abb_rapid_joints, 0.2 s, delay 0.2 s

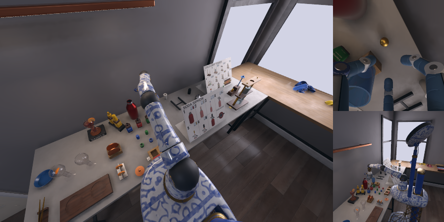R joints 3 70 -30 39 30 73 41, 707 -137 116, 6 0 -100, 45 -89 3, 52, tips 0 -34 146, 29 17 147, -29 17 147. Torso joints 587. Base. Camera 7 109 789, 56 -35 -75, -53 -85 0
MoveAbsJ [2.7,69.7,-30.1,39.0,30.2,72.7,41.2], vmax, fine, tool0;
g_MoveTo 51.6;
Set_thumb [0.0,-34.1,146.4];
Set_index [29.2,16.7,146.8];
Set_middle [-29.1,16.9,146.7];
Set_torso [586.6];
Set_base [0.0,0.0,0.0];

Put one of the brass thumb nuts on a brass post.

MoveAbsJ [1.6,74.7,-28.9,38.5,30.9,67.4,43.4], vmax, fine, tool0;
g_MoveTo 51.9;
Set_thumb [0.0,-34.3,146.5];
Set_index [29.4,16.8,146.8];
Set_middle [-29.5,16.7,147.0];
Set_base [0.1,0.1,0.0];
